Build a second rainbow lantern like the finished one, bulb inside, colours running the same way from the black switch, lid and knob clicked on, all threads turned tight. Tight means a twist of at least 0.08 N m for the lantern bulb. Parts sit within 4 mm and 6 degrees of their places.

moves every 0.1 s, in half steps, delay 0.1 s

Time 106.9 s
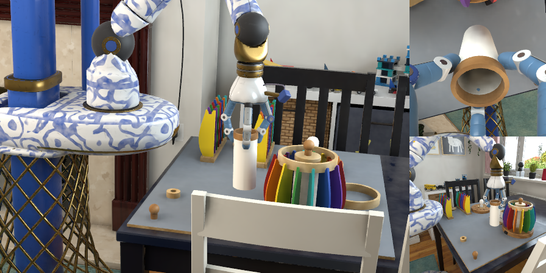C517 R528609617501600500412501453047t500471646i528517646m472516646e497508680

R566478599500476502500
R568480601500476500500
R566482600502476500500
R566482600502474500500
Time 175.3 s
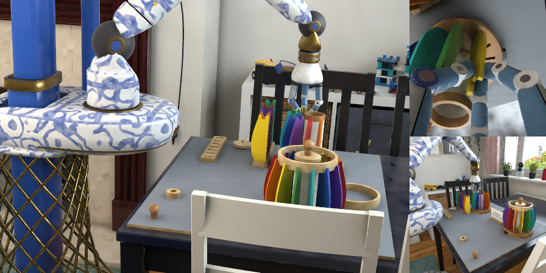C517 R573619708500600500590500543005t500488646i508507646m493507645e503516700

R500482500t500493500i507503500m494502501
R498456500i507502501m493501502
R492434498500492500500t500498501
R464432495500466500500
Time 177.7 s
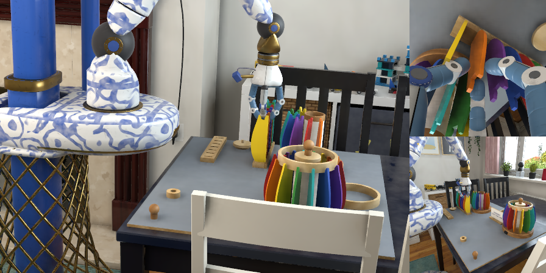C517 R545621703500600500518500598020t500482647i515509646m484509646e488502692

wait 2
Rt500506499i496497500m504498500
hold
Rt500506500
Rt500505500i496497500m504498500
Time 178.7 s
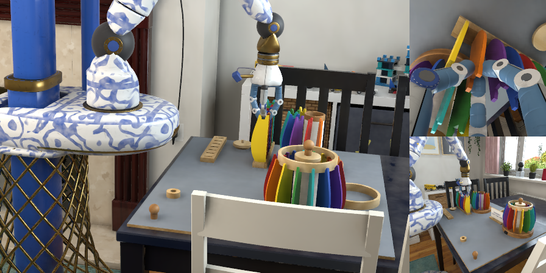C517 R545621702500600500518500598008t500487647i510507647m490506647e488502692

Rt500520489i477487485m519488485
R500496500t500529480i467481471m529482472
R500468500t500531477i468480469m530480469
R500432500500498500500t500530478i468480468m531480468
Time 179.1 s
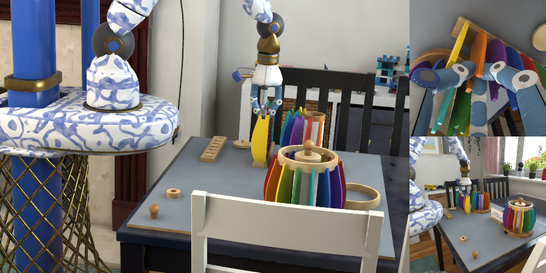C517 R545620702500600500518500598000t500490646i505505645m495505644e488501692

R500398500t500529479
R500380500
R500372500
R504374501500506502500
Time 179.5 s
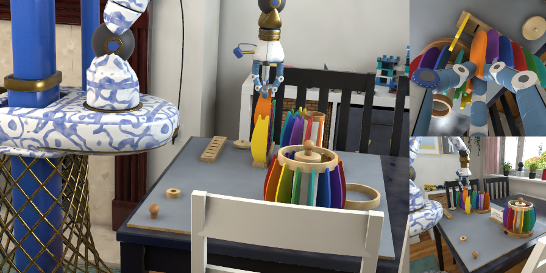C517 R545601703500600500517500598000t500490645i505505644m495505644e477495690

R526392505500530502500
R553418508500558502500
R579452513502584502500
R595480516502600502500
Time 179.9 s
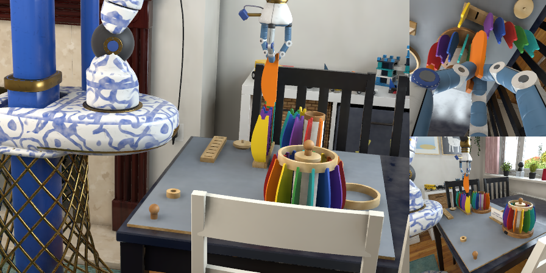C517 R552576704500600500545500589000t500490645i505505644m495505644e476495691

R601500518500608502500
R601514518500610500500
R591528516500598498500
R575544513500582498500
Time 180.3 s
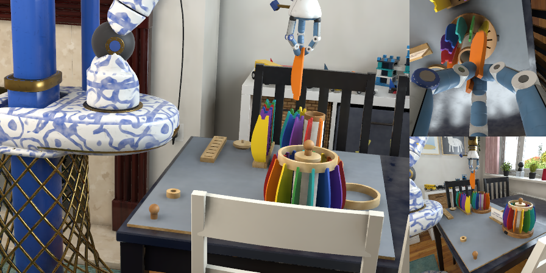C517 R570575707499600500591501542000t500490645i505505644m495505644e491504695

R547572509500552500500
R522596504500526498500e525528519
R506608501
R500608500
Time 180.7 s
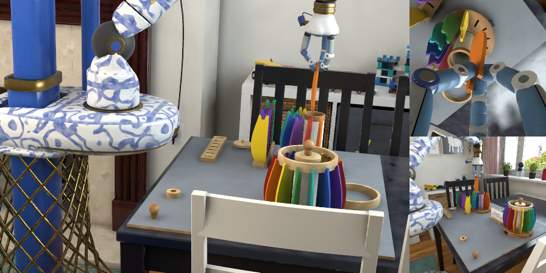C517 R581588709499600500600501502000t500490645i505505644m495505644e501514700

R500594498
R500572498
R498542500500500500500
hold
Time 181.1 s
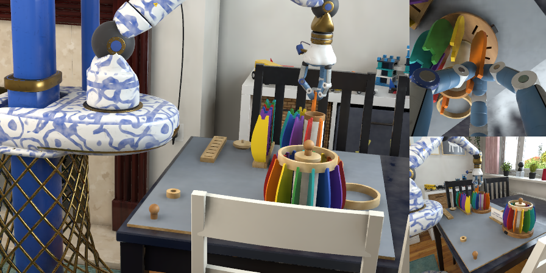C517 R581607709500600500600500501000t500490645i505505644m495505644e505518701

hold
R500502500
R500504502
R497516504
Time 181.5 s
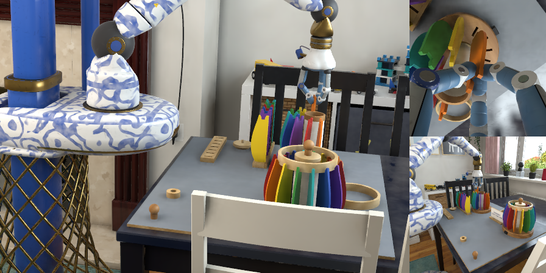C517 R581609709500600500600500501000t500490645i505505644m495505644e505519701

R493526503
R496528501
R498522500
R498518500
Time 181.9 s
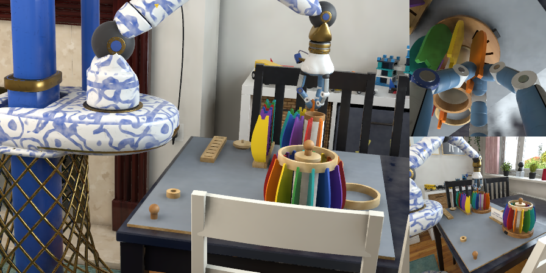C517 R580614709500600500600500501000t500490645i505505644m495505644e506520702

R500518500
R500522500
R500524500
R500516500
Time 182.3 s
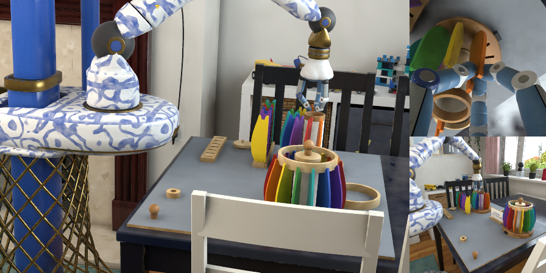C517 R580617709500600500600500501000t500490645i505505644m495505644e507521702

R500508500
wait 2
Rt500516491i482489487m517489487
R502508498t500501500i499500500m501500500
Rt500499500i501500500m499500500
R504508501t500498500i501500500m499500500
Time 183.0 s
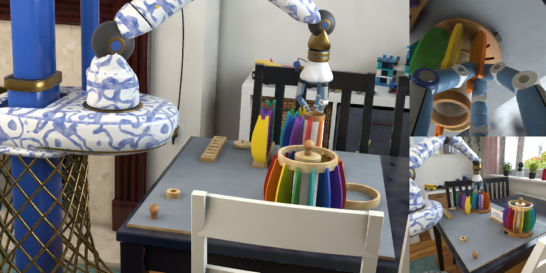C517 R580618709500600500600500501001t500490646i505506645m494506645e507522702

R504502501t500499499i501500499m499500499
R502498500t500498499i501501499m499501499
R502492498t500495499i506502500m494502500
R500482500t500493500i507502501m493502501
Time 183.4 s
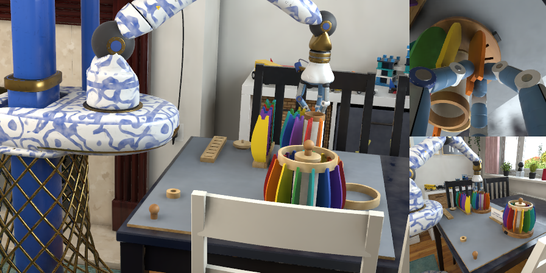C517 R581619709500600500600500501006t500487646i507507645m492507645e508522702

R498456500t500496501i507502502
R493436503500492500500t500499501m496501501
R473432513500466500500m498501501
R448446527500436500500
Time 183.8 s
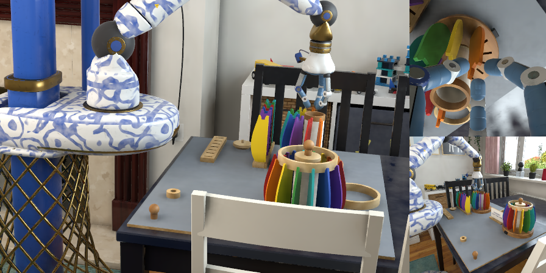C517 R580610710500600500600500503019t500481646i515509646m486508646e505519701

R426472536500412500500i501500500
R415496540500398500500m499500500
R412514544500392500500
R412524544500394500500
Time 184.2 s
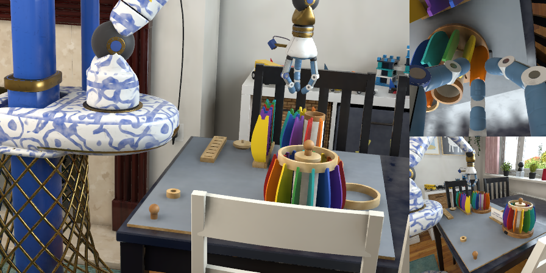C517 R566603716500600500581500558020t500481646i516509646m485509646e494507699

R421526538500406500500
R437524531500422502500
R464516517500454502500
R486508508
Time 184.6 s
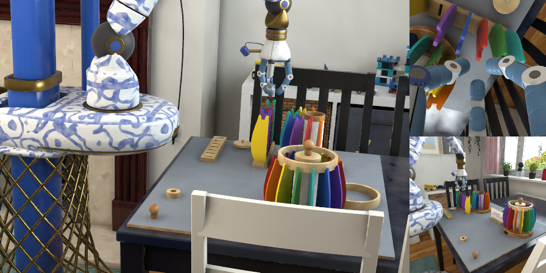C517 R549608725500600500521500598020t500481646i516509646m484509646e487502697

hold
hold
R502518500500500500500
R502534498
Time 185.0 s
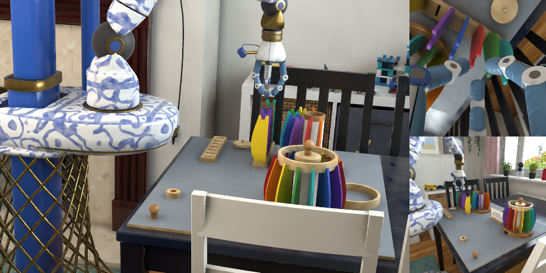C517 R548608726500600500519500598021t500481646i516509646m484509646e487502697

R502544500
R500544500
R500542500
R502536500500498500500
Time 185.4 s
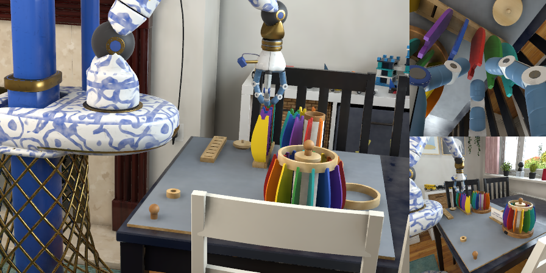C517 R549616726500600500518500598021t500481646i516509646m484509646e491504699

R502524500
hold
hold
hold
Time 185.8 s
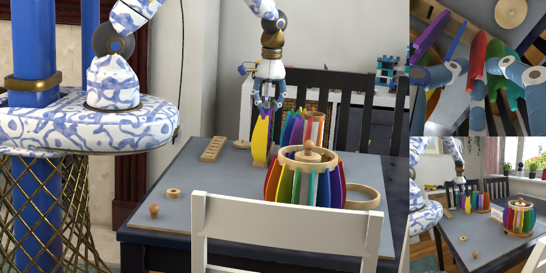C517 R549621726500600500517500598021t500481646i516509646m484509646e493507699

hold
Rt500502500i498499500m502499500
Rt500504500i496498500m504498500
Rt500504500
Rt500504500i496498500m504498500
Rt500504500i496498500m504498500
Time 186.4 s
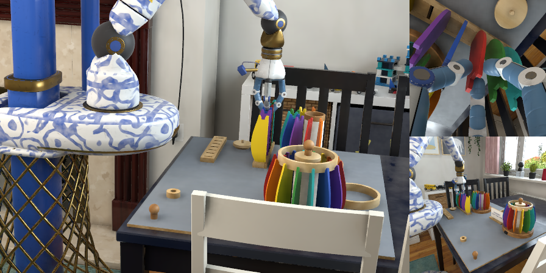C517 R549621726500600500518500598012t500486646i512507647m488507646e493506699

Rt500504500i496497500m504498500
Rt500501500i496497500m504498500
Rt500499500i495497500m499500500
Ri495496500m499500500
